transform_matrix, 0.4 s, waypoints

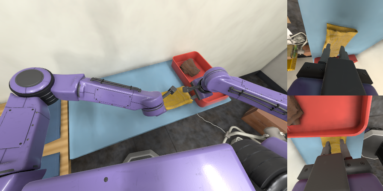R 409 -331 851, 32 -3 -95, -93 -20 -31, 32. L 373 -139 854, 38 -33 -87, 91 29 28, 32. Base. Head -10 58. Camera 118 -12 1380, 52 -9 -85, -17 -99 0
right matrix: 0.182 -0.930 0.321 0.409 -0.979 -0.202 -0.030 -0.331 0.093 -0.308 -0.947 0.851; gripper: 0.032
left matrix: -0.161 0.913 0.375 0.373 0.899 0.293 -0.326 -0.139 -0.408 0.285 -0.868 0.854; gripper: 0.032
base: 0.000 0.000 0.000
head: -0.173 1.014

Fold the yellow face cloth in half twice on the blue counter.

right matrix: 0.403 -0.877 0.262 0.406 -0.911 -0.411 0.026 -0.300 0.085 -0.249 -0.965 0.878; gripper: 0.036
left matrix: -0.181 0.940 0.290 0.415 0.929 0.260 -0.262 -0.104 -0.322 0.222 -0.920 0.869; gripper: 0.037
